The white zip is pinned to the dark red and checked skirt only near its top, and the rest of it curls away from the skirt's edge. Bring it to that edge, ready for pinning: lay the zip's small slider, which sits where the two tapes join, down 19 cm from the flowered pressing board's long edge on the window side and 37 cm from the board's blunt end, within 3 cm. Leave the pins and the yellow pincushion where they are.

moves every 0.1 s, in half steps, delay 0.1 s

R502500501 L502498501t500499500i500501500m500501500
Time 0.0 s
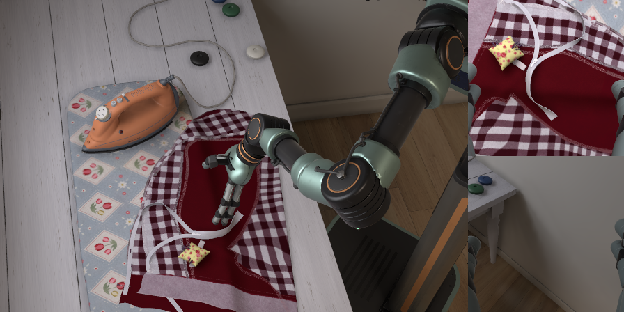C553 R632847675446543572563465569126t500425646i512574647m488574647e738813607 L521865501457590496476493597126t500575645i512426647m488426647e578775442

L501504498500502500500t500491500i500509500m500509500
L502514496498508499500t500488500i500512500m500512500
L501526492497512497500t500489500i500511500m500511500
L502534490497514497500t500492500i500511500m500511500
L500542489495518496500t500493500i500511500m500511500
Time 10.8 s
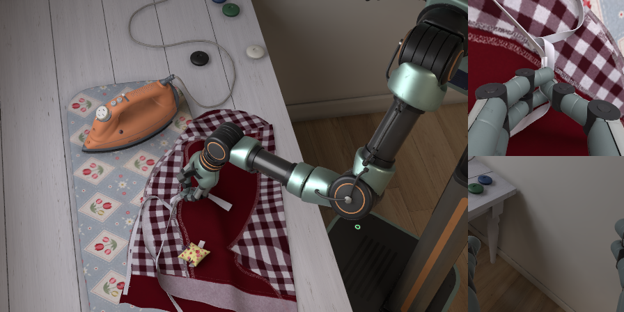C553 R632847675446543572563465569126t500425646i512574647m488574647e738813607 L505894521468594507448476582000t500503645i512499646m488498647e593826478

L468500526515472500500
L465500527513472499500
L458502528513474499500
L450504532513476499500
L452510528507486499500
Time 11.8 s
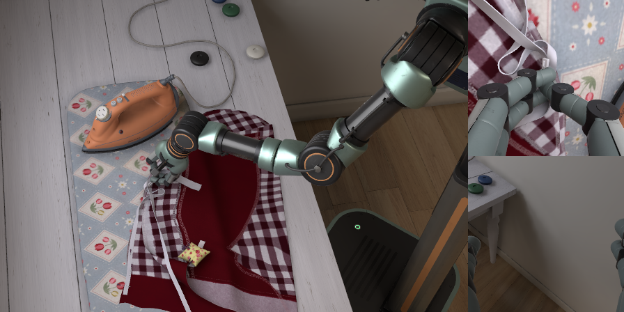C553 R632847675446543572563465569126t500425646i512574647m488574647e738813607 L486899534466593511426466558000t500502644i512501645m488497647e578826499

hold
hold
hold
hold
hold
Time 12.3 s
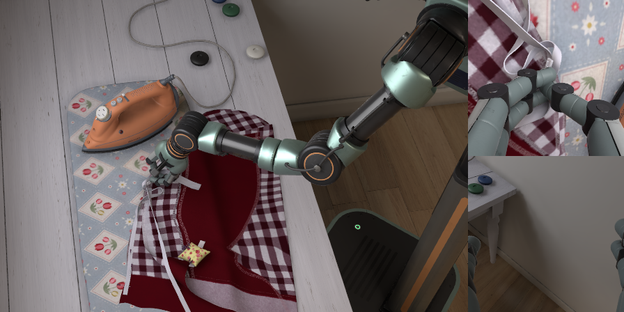C553 R632847675446543572563465569126t500425646i512574647m488574647e738813607 L486899534466593511426466558000t500502644i512501645m488498647e578826499

hold
hold
hold
L501496498t500474482i500518489m500522487
L501494498t500492494i500500498m500505496
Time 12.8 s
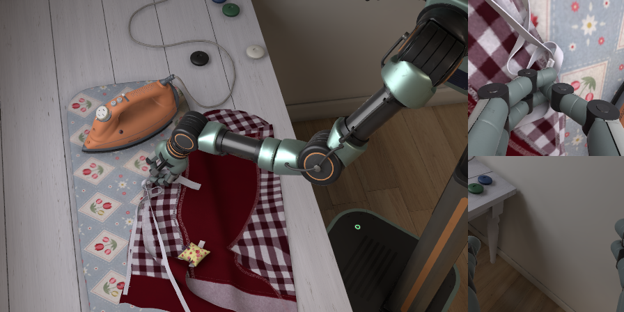C553 R632847675446543572563465569126t500425646i512574647m488574647e738813607 L486899534466593511426466558000t500502644i512502645m488498647e578826499

L501492498t500526503i500469504m500473502
L503490499t500548502i500452503m500455501
L503484499t500551502i500450503m500456499
L503480499i500468498
L504474500t500512498i500485498m500488498
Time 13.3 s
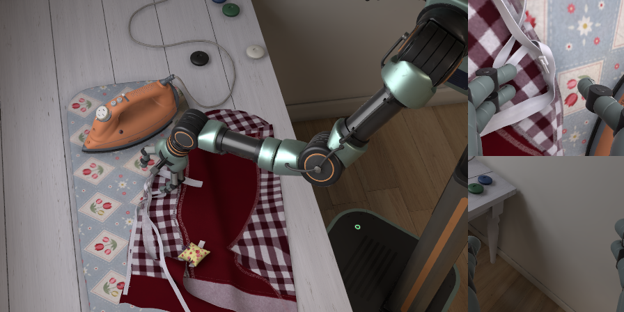C553 R632847675446543572563465569126t500425646i512574647m488574647e738813607 L486897534466593511426466558072t500546647i512458648m488456648e578826498

L507464499500502500500
L509456499498508499500i500498500
L512450498496514500500
L512448496490522503500
L517452496488528504500
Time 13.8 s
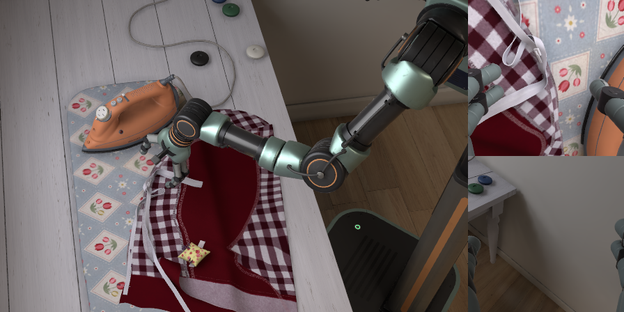C553 R632847675446543572563465569126t500425646i512574647m488574647e738813607 L487886533466594511431468564086t500552645i512449647m488449647e579825494

L516456498488532504500
L517462496488532504500
L519462497486534503500
L521464496486532503500
L523462496487532505500
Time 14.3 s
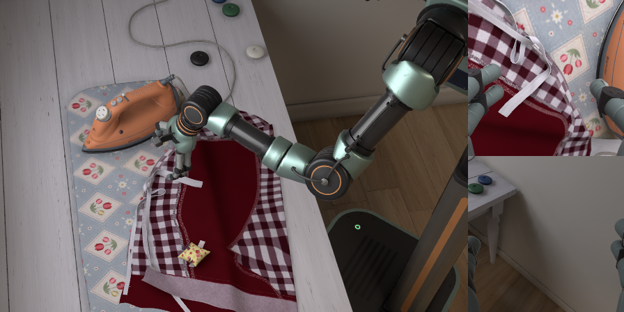C553 R632847675446543572563465569126t500425646i512574647m488574647e738813607 L492876533466594509454475585086t500552645i512449647m488449647e580825489

L523460496488532504500
L521462496490528503500
L517468496493520501500
L512482498496510500500
L505492498
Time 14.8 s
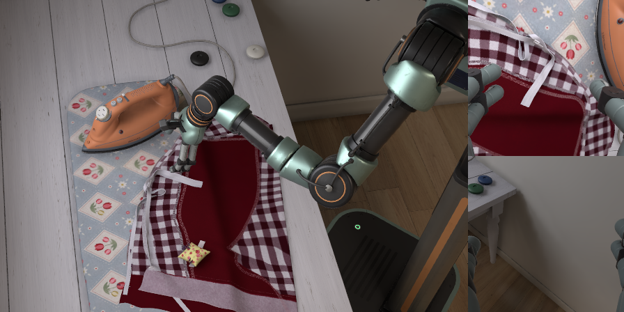C553 R632847675446543572563465569126t500425646i512574647m488574647e738813607 L497867532466594509476482595086t500552645i512449647m488449647e582823483

hold
hold
hold
hold
hold
hold
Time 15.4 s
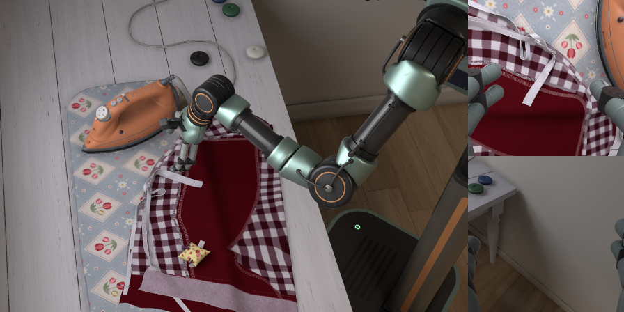C553 R632847675446543572563465569126t500425646i512574647m488574647e738813607 L497867532466594508476483596086t500552645i512449647m488449647e582823482

hold
hold
hold
hold
hold
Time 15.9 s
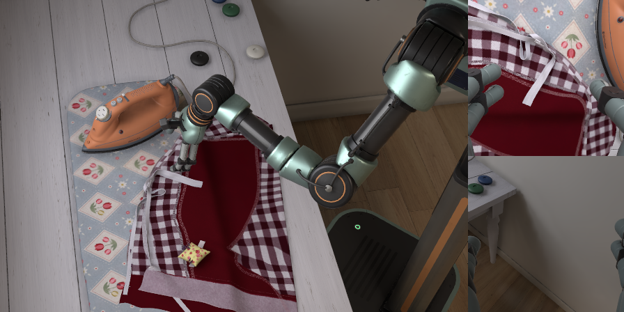C553 R632847675446543572563465569126t500425646i512574647m488574647e738813607 L497867532466594508476483596086t500552645i512449647m488449647e582823482

hold
hold
hold
hold
hold
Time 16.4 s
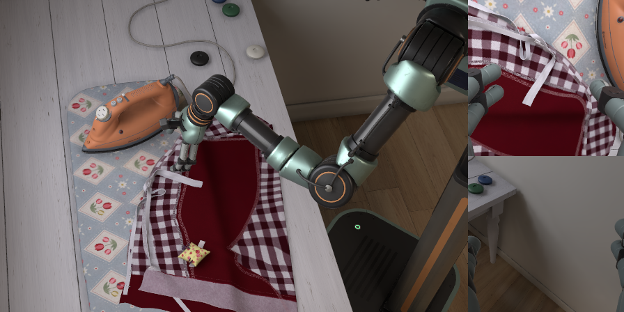C553 R632847675446543572563465569126t500425646i512574647m488574647e738813607 L497867532466594508476483596086t500552645i512449647m488449647e582823482

done
